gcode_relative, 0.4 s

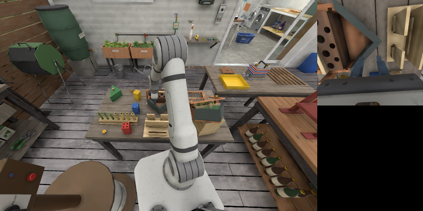R 574 -19 138, 1 0 -100, -95 32 -1, 33. Base. Head -17 50. Camera -2 127 789, 62 -19 -76, -29 -96 0

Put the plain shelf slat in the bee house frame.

G91 G1 X-84.1 Y30.5 Z-7.0 A0.0 B0.3 C0.0 S32.6
